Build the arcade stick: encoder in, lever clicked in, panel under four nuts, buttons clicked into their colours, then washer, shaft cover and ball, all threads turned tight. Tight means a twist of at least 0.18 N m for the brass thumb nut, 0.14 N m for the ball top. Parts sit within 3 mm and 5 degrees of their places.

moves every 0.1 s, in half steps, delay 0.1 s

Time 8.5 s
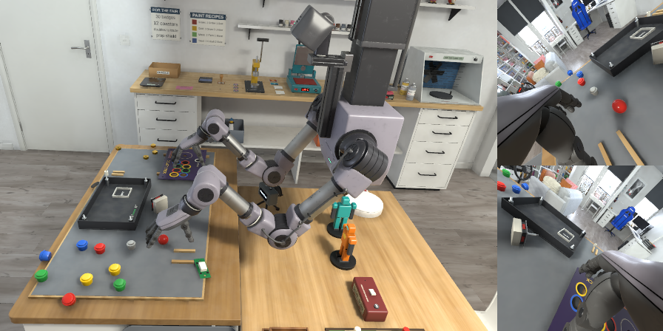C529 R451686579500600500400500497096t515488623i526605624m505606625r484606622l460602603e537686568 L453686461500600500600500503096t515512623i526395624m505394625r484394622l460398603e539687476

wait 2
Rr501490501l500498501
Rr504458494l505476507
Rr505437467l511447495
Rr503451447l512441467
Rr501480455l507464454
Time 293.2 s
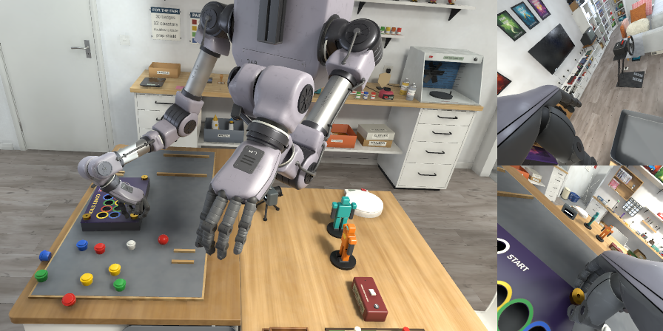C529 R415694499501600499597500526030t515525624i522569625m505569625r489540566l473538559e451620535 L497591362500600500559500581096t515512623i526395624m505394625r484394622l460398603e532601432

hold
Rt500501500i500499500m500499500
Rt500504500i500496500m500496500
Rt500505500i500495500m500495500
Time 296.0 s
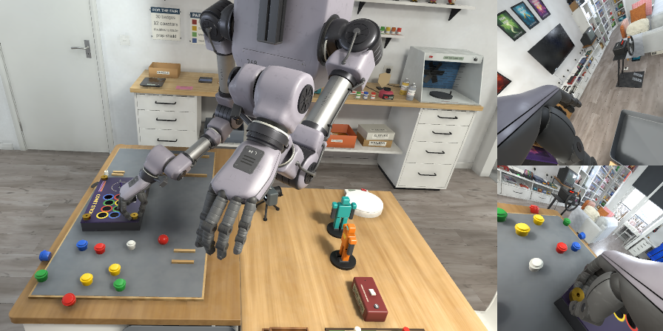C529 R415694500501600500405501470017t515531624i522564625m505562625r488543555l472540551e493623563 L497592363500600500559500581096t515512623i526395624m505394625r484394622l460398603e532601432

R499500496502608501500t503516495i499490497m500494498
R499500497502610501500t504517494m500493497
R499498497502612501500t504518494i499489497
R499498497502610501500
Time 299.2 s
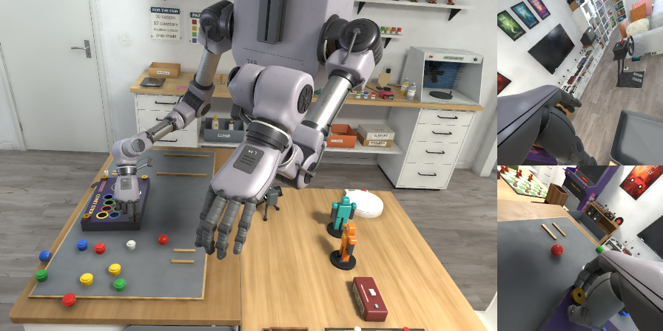C529 R415695500498600501537501407030t515524624i522569625m505569625r489540566l473538559e459617575 L497592363500600500559500581096t515512623i526395624m505394625r484394622l460398603e532601432

R499498497499388496500
R501498498501388496500
R501498498503388497500
R501498498503388499500
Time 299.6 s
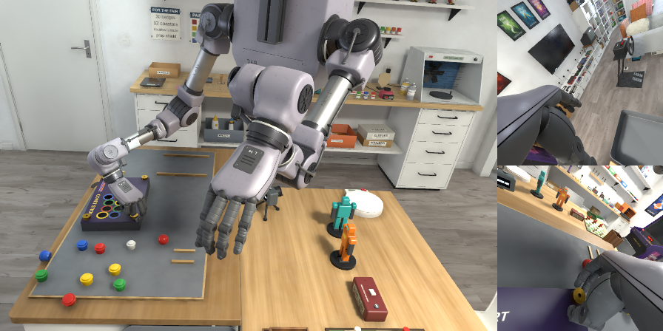C529 R414695500499600499594501465030t515524624i522569625m505569625r489540566l473538559e449619556 L497592363500600500559500581096t515512623i526395624m505394625r484394622l460398603e532601432

R501498498503388499500
R503496497503416497500
R503496497503462497500
hold
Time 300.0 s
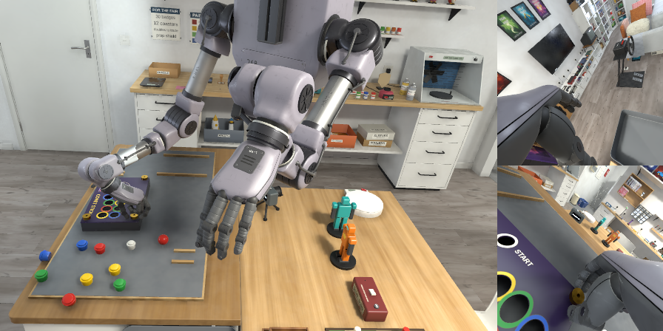C529 R414694499500600499595500532030t515524624i522569625m505569625r489540566l473538559e451620534 L497591362500600500559500581096t515512623i526395624m505394625r484394622l460398603e532601432

hold
R501498498502500501500t500499501
Rt500503501i500496500m500497501
R500500500t500505500i500495500m500496500
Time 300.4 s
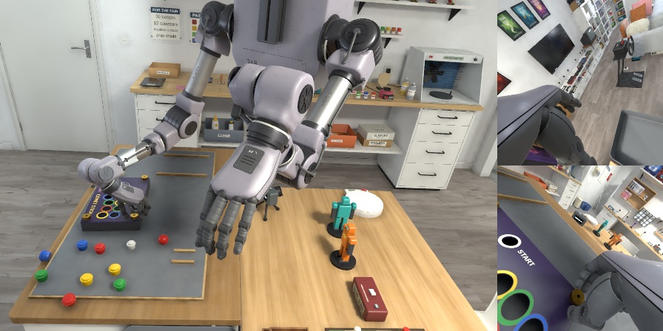C529 R415694499500600500594500533031t515523624i522569625m505569625r489540566l473538559e452620533 L497592363500600500559500581096t515512623i526395624m505394625r484394622l460398603e532601432

R500500500500502500500t500506500i500495500m500495500
Rt500506500i500495500m500495500
R500500500500502500500t500502500i500499500m500495500
Rt500504499i500497499m500499499r500500499
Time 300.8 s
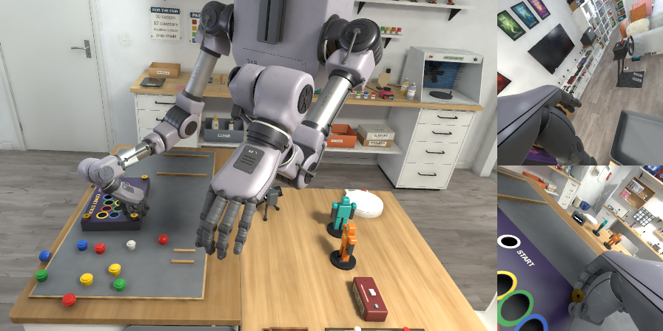C529 R415694499500600500595500532020t515529625i522564626m505564626r489540566l473538559e452620533 L497592363500600500559500581096t515512623i526395624m505394625r484394622l460398603e532601432

Rt501508497i500495498m500499498r500500497l500500498
R500500500500506500500t501506498i500497499m500500499
R500500500500524500500r500500497l500500497
R500500500500546500500i500497499r500500497
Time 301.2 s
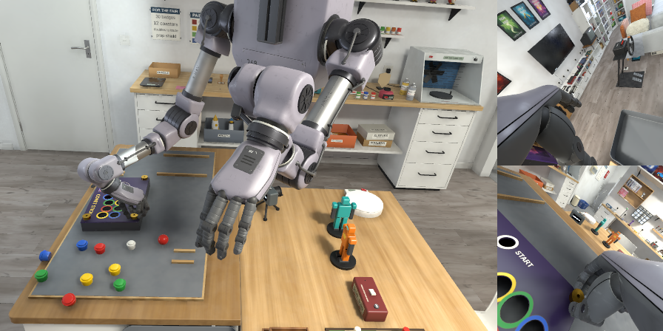C529 R414694499500600500597500524019t515529624i522564625m505564625r489540563l473538557e451620535 L497591363500600500559500581096t515512623i526395624m505394625r484394622l460398603e532601432

R501500503500576500500r500500497l500500498
R501500503500598500500i500496499m500499500r500500497l500500498
R501500503498608499500t502506498m500498499l500500498
R501500503498608499500t502507498i500495499r500501498l500501498
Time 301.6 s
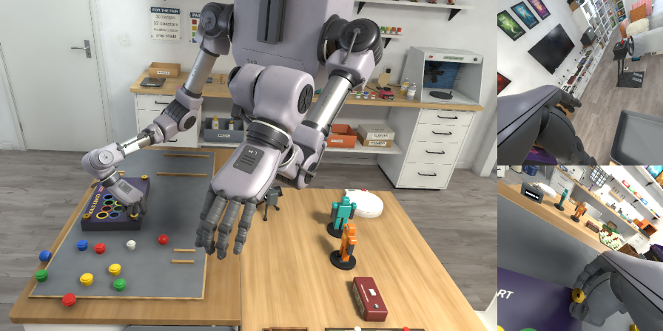C529 R414694499499600501595501468019t514530624i522564625m505563625r489540560l473538555e449620547 L497591363500600500559500581096t515512623i526395624m505394625r484394622l460398603e532601432

R501500503498608499500r500501498l500501498
R504500501498612499500r500501498l500501498
R504500501497612501500r500501498l500501498
R502500501497610501500
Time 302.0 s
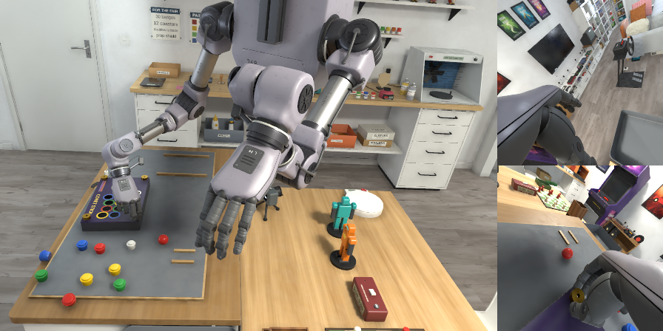C529 R415694500500600501542501409019t514530624i522564625m505563624r488542557l473539552e454618570 L497592363500600500559500581096t515512623i526395624m505394625r484394622l460398603e532601432

R502500501497610501500
R502500501499610502500
R503500499499610502500
R503500499499606502500
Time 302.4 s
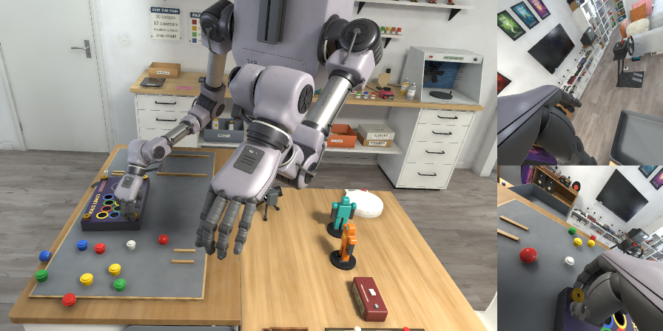C529 R415694500501600500454501411018t514530624i522564625m505563624r488542556l472539551e478620576 L497592363500600500559500581096t515512623i526395624m505394625r484394622l460398603e532601432

R503500499501606503500t503507499r500501499l500501499
R503500497501606503500
R501500496501608503500
R501500498501608503500
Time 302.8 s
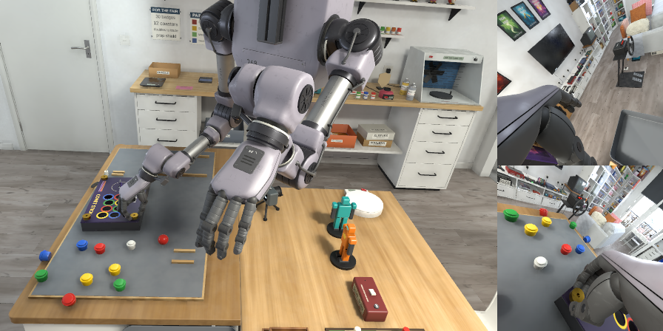C529 R415694500501600500408501460018t515530624i522565625m505563624r488543555l472540550e490623567 L497592363500600500559500581096t515512623i526395624m505394625r484394622l460398603e532601432

R501500496501610503500
R499500497502608501500
R499500497502610501500
R499498497504610501500
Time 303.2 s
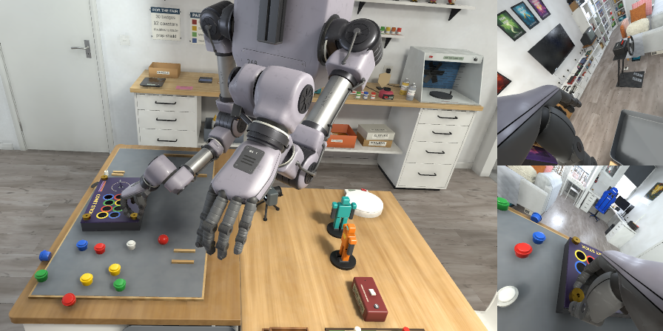C529 R415695499501600499408501539018t515530624i522564625m505563624r488543555l472540550e493625550 L497592363500600500559500581096t515512623i526395624m505394625r484394622l460398603e532601432

R499498497503610499500
R498498499503608499500
R498498499503592499500
R498498499503568499500
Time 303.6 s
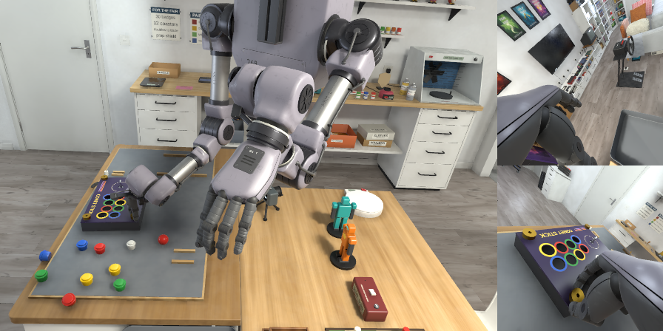C529 R415695499500600499471501596018t515530624i522564625m505563624r488543555l472540550e479625530 L497591363500600500559500581096t515512623i526395624m505394625r484394622l460398603e532601432

R498498499503540499500
hold
hold
Rt502504499m500499500r500500501l500500501
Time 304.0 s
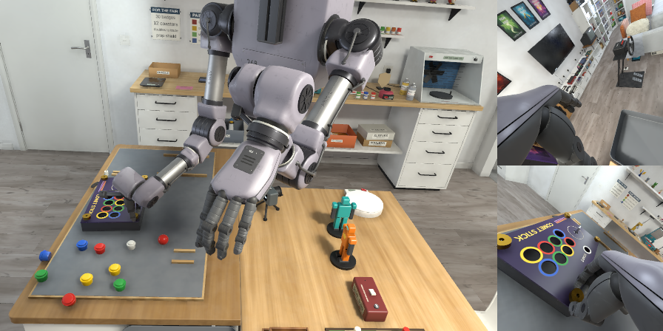C529 R415694499500600500488500599019t515530624i522564625m505563624r488543555l472540551e475624527 L497592363500600500559500581096t515512623i526395624m505394625r484394622l460398603e532601432

Rr500499502
Rl500499502
R498498499t502505499i500496499r500499502
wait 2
Rt501503499i500498499
R497498501500492500500t500501500i500499500m500499500
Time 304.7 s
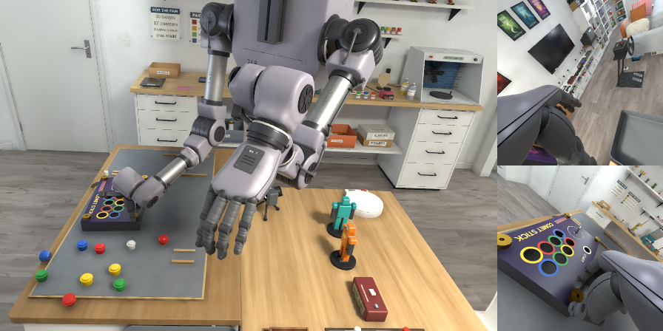C529 R415694499500600500488500599019t515529624i522564625m505563624r488542558l472539553e475624527 L497592363500600500559500581096t515512623i526395624m505394625r484394622l460398603e532601432

R498498499500456500500t500499500i500501500m500501500r500500499
R500500500500416500500
R504502501500396500500t500499500i500501500m500501500
R502500501499394502500i500501500m500501500
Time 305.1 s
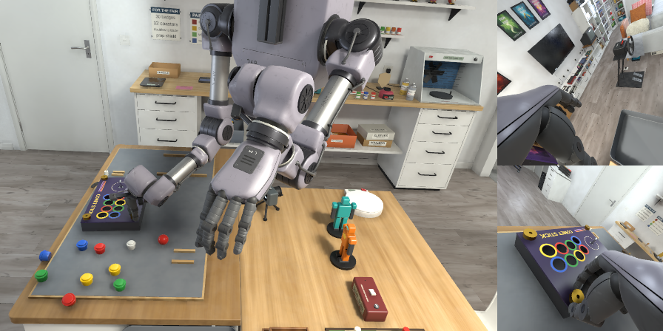C529 R415694499501600500448500585022t515528624i522565625m505564625r488542557l472539553e481625532 L497592363500600500559500581096t515512623i526395624m505394625r484394622l460398603e532601432

R502500501497392501500t500496500i500504500m500504500
R502502501498392499500m500503500
R499500502499394502500m500502500r500499502l500499502
R501500503497394501500m500501500r500499505l500499504
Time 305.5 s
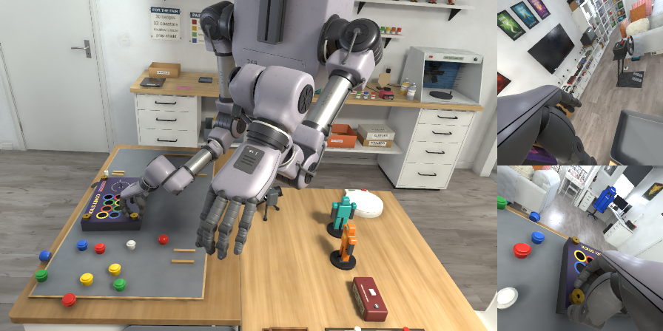C529 R415694499501600501402501522029t515524624i522569625m505568625r488542557l472539553e493625548 L497592363500600500559500581096t515512623i526395624m505394625r484394622l460398603e532601432

R503500503498394499500m500501500r500499506l500499505
R499500502498394499500r500499505l500499504
R498500499498394499500t500501500r500499504
R499500502498398499500l500500502
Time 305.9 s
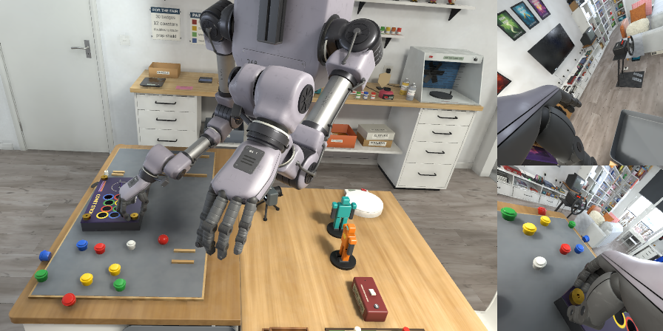C529 R415694499500600501422501437030t515524624i522569625m505569625r489540565l473538558e488622569 L497592363500600500559500581096t515512623i526395624m505394625r484394622l460398603e532601432

R502500501498398499500l500500501
R499500502499392497500
R498498499499392496500
R500498500499392496500
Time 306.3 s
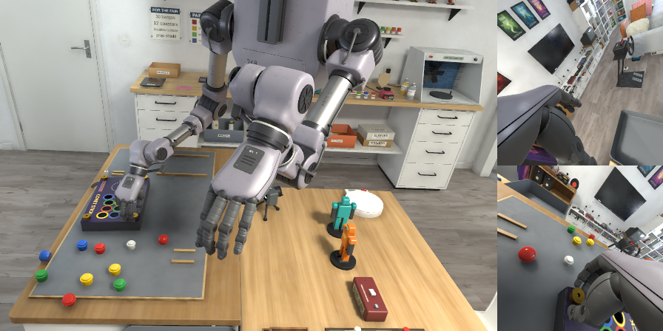C529 R415695500499600502489501401029t515525624i522569625m505569625r489540566l473538559e469619578 L497592363500600500559500581096t515512623i526395624m505394625r484394622l460398603e532601432

R500498500497392495500m500501501
R500498500497398495500
R499496497499434497500
R501496498499474496500
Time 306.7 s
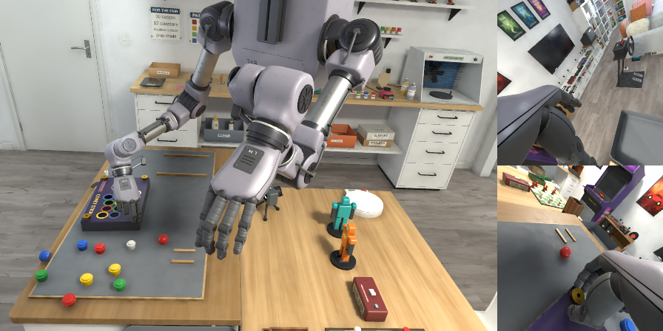C529 R414694499499600500552500415030t515525624i522569625m505570626r489540566l473538559e455618572 L497591363500600500559500581096t515512623i526395624m505394625r484394622l460398603e532601432

hold
R499500502501500498500
hold
hold
R502502501
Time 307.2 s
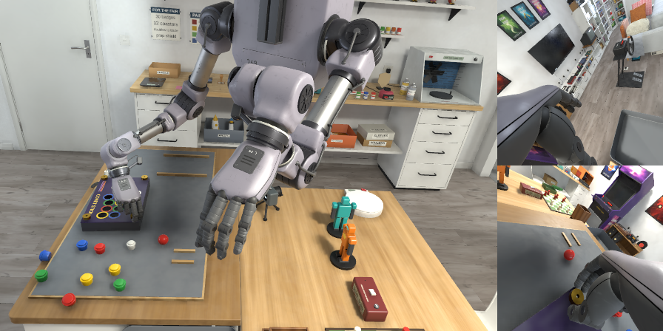C529 R415694500500600500556500417030t515525624i522569625m505570626r489540566l473538559e453618569 L497592363500600500559500581096t515512623i526395624m505394625r484394622l460398603e532601432

hold
R502502501
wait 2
Rt500502500i500498500m500498500
R500500500500502500500t500505500i500495500m500494500
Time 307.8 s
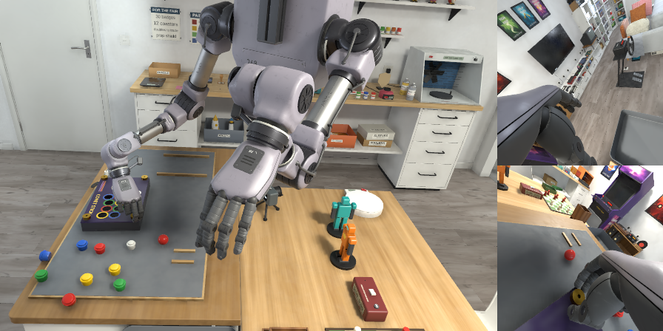C529 R415694500500600500556500417030t515525624i522569625m505570626r489540566l473538559e453618569 L497592363500600500559500581096t515512623i526395624m505394625r484394622l460398603e532601432

Rt500505500i499495500
Rt500505500i499494500m500494500
Rt500502500i499494500
R500500500500502500500t500501500i500498500m500498499
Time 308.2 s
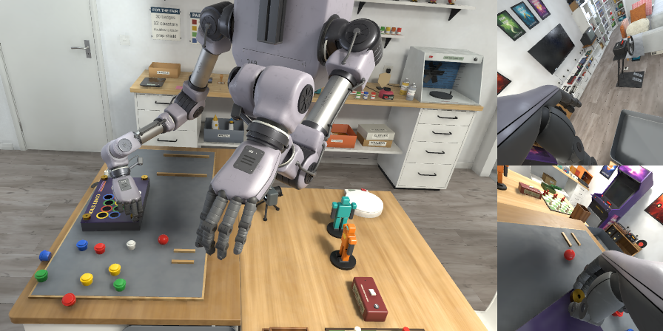C529 R415694500500600500556500417019t515529625i522563626m505564626r489540566l473538559e453618570 L497592363500600500559500581096t515512623i526395624m505394625r484394622l460398603e532601432

Rt502522492i499489496m500488494r500501499l500500499
R500500500500502500500t505542479i498479491m500479489r500500497l500500497
R498500499500506500500t509553464i498472485m500472483r500500497
R498498499500512500500t509551465r500500497l500500498
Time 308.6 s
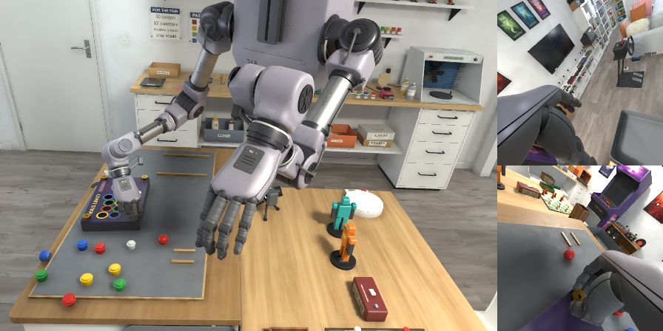C529 R415695500501600500554500416015t515532624i522561625m505563625r489540564l473538557e454618570 L497592363500600500559500581096t515512623i526395624m505394625r484394622l460398603e532601432

R499498497499514502500t509551466i498472486m500470483r500500497l500500498
R499498497499514502500r500500497l500500498
R497498497500514500500t510551465r500500497l500500498
R497498497500514500500
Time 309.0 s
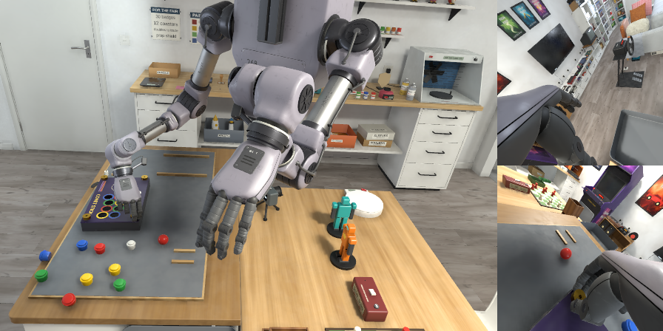C529 R415695500501600500544500410014t514532624i522560625m505563626r489540559l473538555e455617573 L497592363500600500559500581096t515512623i526395624m505394625r484394622l460398603e532601432

R497498497500514500500m500470482r500501498l500501498
R497498497499512502500
R497498497499512502500
R497498497500514500500r500501498l500501498
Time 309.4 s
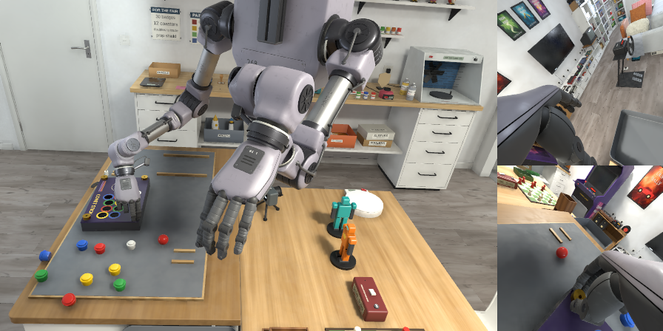C529 R415695500500600500535500406014t514532624i522561625m505563626r488541558l473539553e457617574 L497592363500600500559500581096t515512623i526395624m505394625r484394622l460398603e532601432

R497498497500514500500
R497498497500514500500
R497498497499514502500
R496498499499514502500
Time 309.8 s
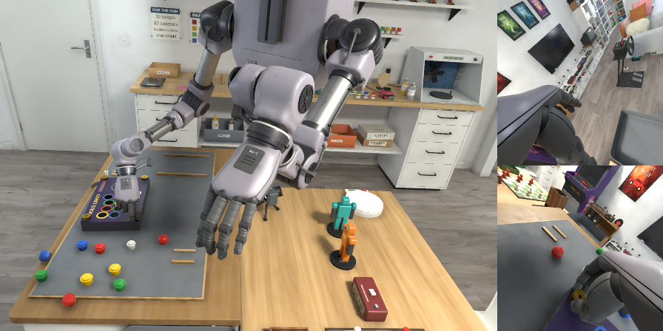C529 R415695500501600500527500404014t514532624i522561625m505563625r488542556l472539551e458617576 L497592363500600500559500581096t515512623i526395624m505394625r484394622l460398603e532601432

R496498499500514500500
R496498499502514501500
R496498499502514501500
R496498499500514500500
